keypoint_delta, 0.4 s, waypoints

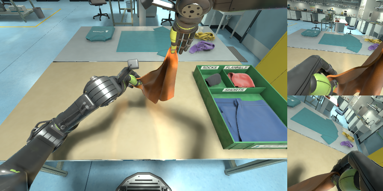R 109 234 411, -2 100 8, 28 -8 96, 0, tips 16 48 121, 20 59 126, 4 54 124, -13 50 122, -27 53 109. L -12 355 369, 62 72 31, 36 9 -93, 0, tips 11 -49 121, 19 -56 125, 2 -57 125, -13 -51 122, -28 -54 109. Base. Head 0 50. Camera 1440, 0 77 64, 100 0 0

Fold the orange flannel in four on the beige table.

R507531490493500496489501496t504526485i500477490m501492496l500500500 L488494509480522476484523478t508474485i501519491m502510496r500500500l500500500 B500500500 E500500
